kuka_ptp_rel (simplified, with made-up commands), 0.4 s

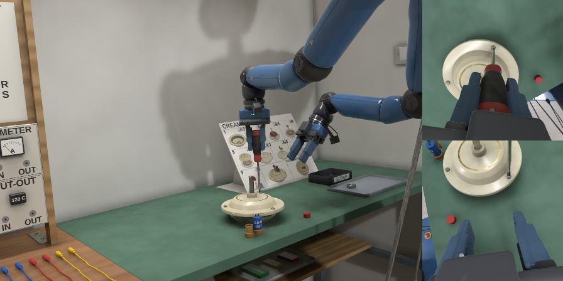R joints 22 -3 98 42 -89 -81, 468 -214 166, 33 58 -74, 87 -50 0, 50. L joints -34 43 48 0 -92 -34, 570 -122 214, -1 -1 -100, -93 -37 1, 30. Torso joints 838. Base. Camera -78 1168 438, 53 -84 -14, -85 -53 -6

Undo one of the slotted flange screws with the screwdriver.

R: PTP_REL {A1 -0.04, A2 0.14, A3 -0.21, A4 -0.02, A5 0.04, A6 0.02}
L: PTP_REL {A1 0.11, A2 0.56, A3 -2.24, A4 -0.14, A5 1.50, A6 19.38}
L: GRIP(0.0)
